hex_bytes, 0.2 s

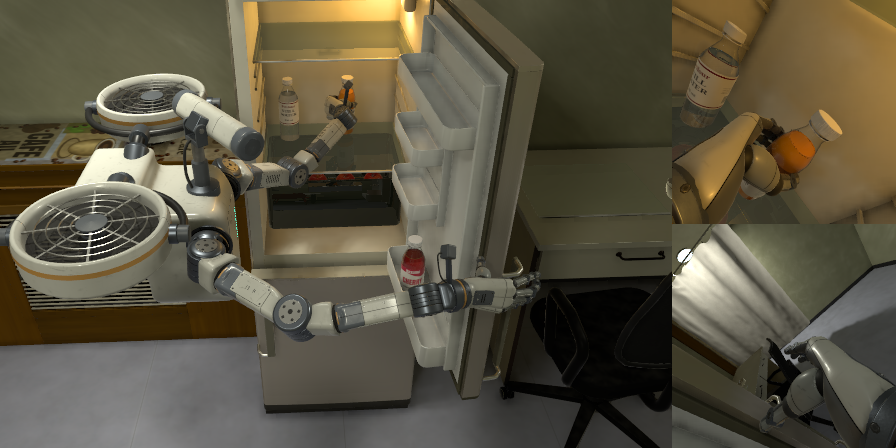R 356 819 1015, 48 18 86, 87 0 -49, 96, tips 15 -12 123, 21 106 124, 4 106 125, -13 107 122, -28 104 102. L 35 898 2048, 48 26 84, 87 -1 -50, 52, tips 13 -14 124, 21 -81 125, 4 -81 125, -12 -82 121, -27 -79 109. Camera 2011, 0 57 82, 100 0 0

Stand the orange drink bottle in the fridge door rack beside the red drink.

8008008008008008000008008008008008008008008008008008008008008008008137FE7F77FE7F47FB9CF8008008007F57EF808800800800802812800800800800
